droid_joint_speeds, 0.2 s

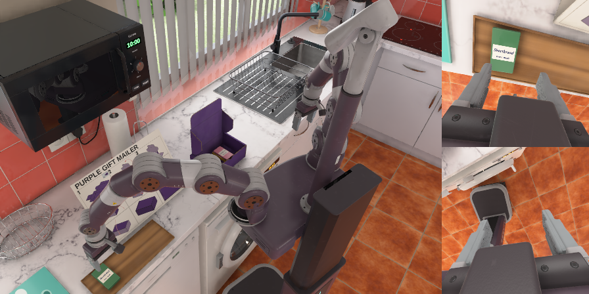R joints 31 -9 24 130 3 31 -33, 274 -310 1182, 7 -2 -100, -1 -100 1, 80. L joints 63 57 8 76 1 39 -47, 286 620 1017, 0 -1 -100, 28 -96 1, 71. Torso joints 883. Base. Camera -424 696 2137, 57 -45 -69, -61 -79 2

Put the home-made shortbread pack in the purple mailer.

[0.03, 0.01, 0.00, 0.00, 0.01, 0.00, -0.04, 0.15, 0.05, 0.25, -0.09, -0.32, 0.00, 0.16, -0.05, 0.24, 0.001, 0.000, 0.000, 0.00]
